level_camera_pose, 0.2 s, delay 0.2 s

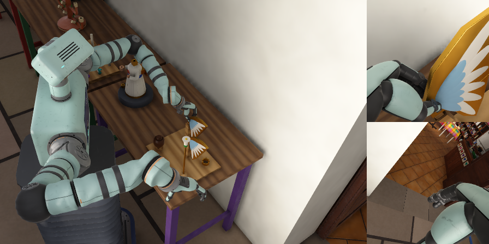R 66 944 586, 0 100 0, 99 0 15, 81, tips 13 -10 103, 18 89 104, 3 90 105. L 119 1293 1239, 12 98 -16, -82 1 -57, 3, tips 13 -32 104, 20 -47 105, 6 -47 105. Base. Camera 1433, 5 73 69, 100 -6 0
R516736396500600500599500515081t500500500i500500500m500500500 L530823560512598484418501443003t500500500i500500500m500500500 B500500500

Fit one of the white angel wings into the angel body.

L529814560512598484418500443000t507460470i494525486m498521486
